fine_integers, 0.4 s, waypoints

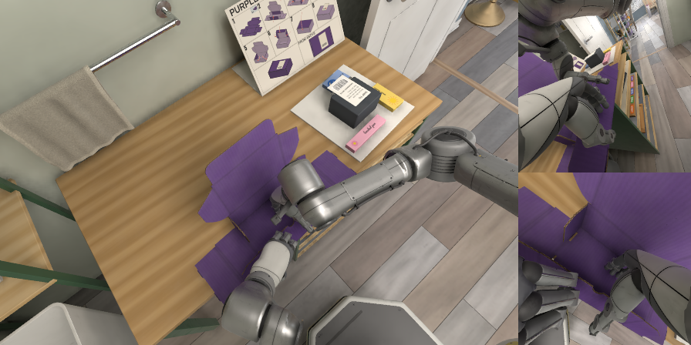R 536 -23 846, -47 -3 -88, 88 5 -47, 104, tips 9 -10 133, 26 117 133, 6 113 135, -11 113 132. L 471 65 853, 8 -17 -98, -46 87 -19, 45, tips 14 -20 134, 24 -81 135, 6 -81 135, -12 -84 132. Base. Camera 365 144 1627, 40 -21 -89, -62 -78 -9
53616,-2334,84636,-18982,-20047,5104,10370,880,-992,13275,2632,11652,13338,623,11298,13470,-1128,11330,13159,47056,6480,85347,-7488,30002,-2946,4526,1358,-1996,13369,2439,-8141,13504,624,-8142,13525,-1179,-8384,13183,0,0,0

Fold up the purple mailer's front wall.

52770,-2472,83164,-19162,-20277,4655,10370,865,-986,13275,2505,11331,13444,704,13576,12977,-1130,11365,13149,44406,6251,84367,-7409,28748,-3756,4515,1349,-1992,13366,2442,-8153,13506,626,-8144,13508,-1185,-8394,13187,9,-23,-7
